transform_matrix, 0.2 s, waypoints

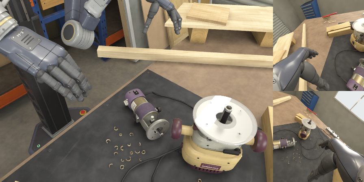R 529 -189 347, 5 13 -99, 93 35 10, 96, tips 15 -12 123, 21 106 124, 4 106 125, -13 107 122, -28 104 102. L 489 244 275, 17 -22 -96, -73 -68 3, 96, tips 15 12 123, 21 -106 124, 4 -106 125, -13 -107 122, -28 -104 102. Camera 874 -352 667, -45 55 -70, 76 65 1
right matrix: -0.356 0.933 0.054 0.529 0.929 0.347 0.129 -0.189 0.101 0.096 -0.990 0.347; gripper: 0.096; thumb: 0.015 -0.012 0.123; index: 0.021 0.106 0.124; middle: 0.004 0.106 0.125; ring: -0.013 0.107 0.122; little: -0.028 0.104 0.102
left matrix: 0.658 -0.734 0.168 0.489 -0.700 -0.679 -0.221 0.244 0.276 0.028 -0.961 0.275; gripper: 0.096; thumb: 0.015 0.012 0.123; index: 0.021 -0.106 0.124; middle: 0.004 -0.106 0.125; ring: -0.013 -0.107 0.122; little: -0.028 -0.104 0.102

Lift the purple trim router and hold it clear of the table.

left matrix: 0.658 -0.734 0.168 0.488 -0.700 -0.679 -0.221 0.230 0.276 0.028 -0.961 0.265; gripper: 0.093; thumb: 0.015 0.007 0.124; index: 0.021 -0.099 0.125; middle: 0.004 -0.101 0.125; ring: -0.013 -0.102 0.122; little: -0.028 -0.101 0.104
